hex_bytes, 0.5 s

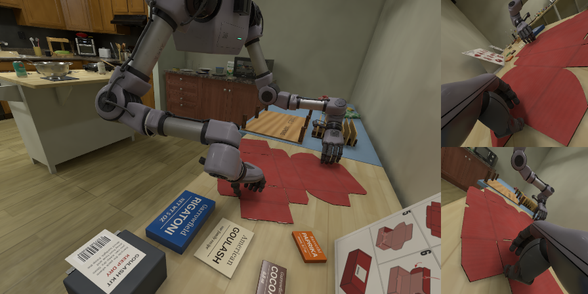R 105 399 520, 14 97 19, 67 -23 71, 28, tips 16 25 124, 22 68 126, 5 69 125, -13 69 122, -33 69 109. L 491 402 769, -3 97 -23, 42 22 88, 27, tips 14 -26 124, 22 -68 126, 5 -68 126, -13 -69 122, -33 -69 109. Base. Camera 1241, 3 44 90, 100 -7 0

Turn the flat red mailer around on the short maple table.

99486682C7F7801AA6B507E67F981180080080080080080080080080080080080051F58D8CF86F66C910BB780180580C800800800800800800800800800800800800800800800
